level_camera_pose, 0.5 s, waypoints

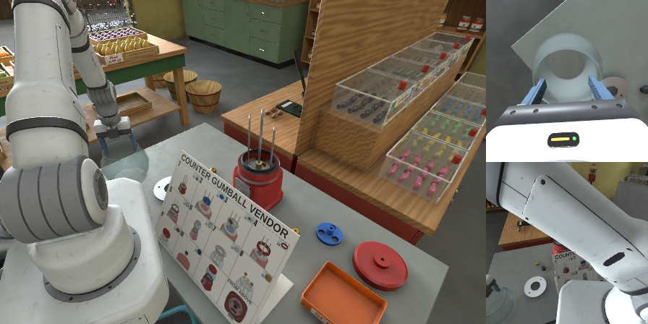R -441 582 788, -1 100 0, 95 1 31, 84. Base. Camera 722, 1 63 78, 100 -2 0
R390646447499600500595501531084 B500500500

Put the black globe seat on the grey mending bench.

R402635445497600509597501524031
